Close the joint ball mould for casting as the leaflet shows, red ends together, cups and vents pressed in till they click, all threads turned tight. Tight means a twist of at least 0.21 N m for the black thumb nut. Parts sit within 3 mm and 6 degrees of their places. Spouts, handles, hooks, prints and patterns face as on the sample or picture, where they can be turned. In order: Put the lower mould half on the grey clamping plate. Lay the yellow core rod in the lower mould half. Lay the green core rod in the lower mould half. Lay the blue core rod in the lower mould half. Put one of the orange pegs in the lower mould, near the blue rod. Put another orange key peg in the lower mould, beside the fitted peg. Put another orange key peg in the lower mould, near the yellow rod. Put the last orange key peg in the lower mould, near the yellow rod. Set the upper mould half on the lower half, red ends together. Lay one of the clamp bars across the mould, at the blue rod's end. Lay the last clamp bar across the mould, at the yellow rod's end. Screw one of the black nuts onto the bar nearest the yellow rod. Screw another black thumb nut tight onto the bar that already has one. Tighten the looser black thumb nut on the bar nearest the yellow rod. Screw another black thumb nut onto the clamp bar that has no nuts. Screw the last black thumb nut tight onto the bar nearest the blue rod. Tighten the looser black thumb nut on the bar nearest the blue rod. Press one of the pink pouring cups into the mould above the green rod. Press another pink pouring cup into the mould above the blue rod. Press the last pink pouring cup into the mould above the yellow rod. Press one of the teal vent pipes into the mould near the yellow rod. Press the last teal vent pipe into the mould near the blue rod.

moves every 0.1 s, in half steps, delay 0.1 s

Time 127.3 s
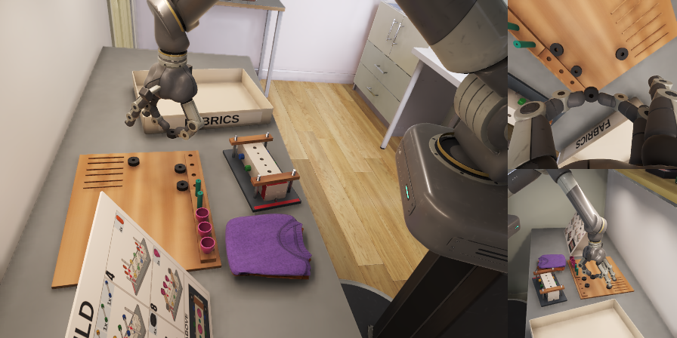C538 R468620428497600501411497546019t500476658i530602673m500519661r470602673e529494376

R598478476500490496500
R600482475500490496500r500497501
R600486475499490496500
R600490477499490498500
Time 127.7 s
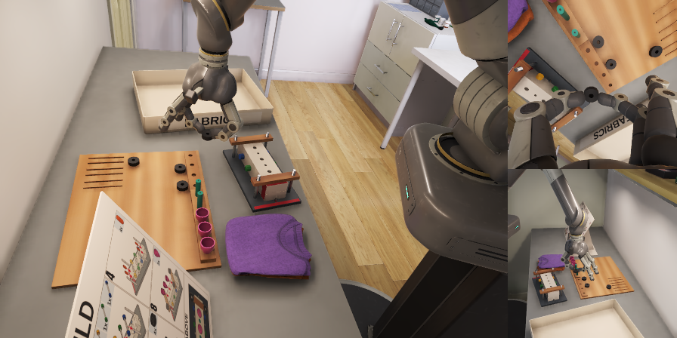C538 R490615422498600501408498539019t500476658i530600675m500519661r470597675e542479374

R600492477499490498500
R600494475499490496500e557462493
R600498475499490496500e555466492
R600502475499490498500
